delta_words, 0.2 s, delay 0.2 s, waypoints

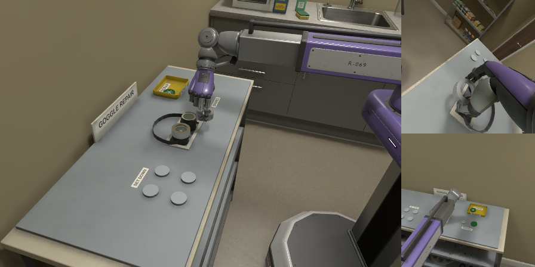R 43 537 837, 0 100 0, -17 0 -98, 52, tips 15 13 122, 23 80 123, 6 81 123, -8 28 65, -17 31 56. Base. Camera 1467, 3 60 80, 100 -5 0

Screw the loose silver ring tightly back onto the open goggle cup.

R left 51 up 1 away 15 ccw 34 close 14t502530492i499484498m500483496r500500499l500500500 B500500500
